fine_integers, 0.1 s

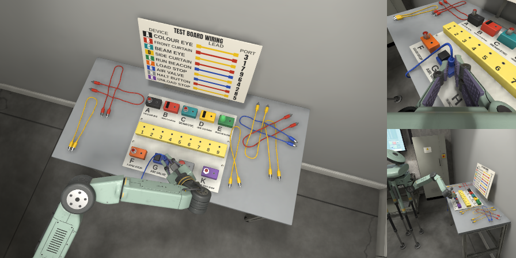R 800 -151 924, 37 72 -58, 89 -46 0, 13. Base. Camera 610 -362 2020, 30 15 -94, 43 -90 -1
80021,-15086,92360,-20839,-12604,-10698,1295,0,0,0

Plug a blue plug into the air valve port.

80061,-14962,92853,-20764,-12602,-10817,822,1,1,1
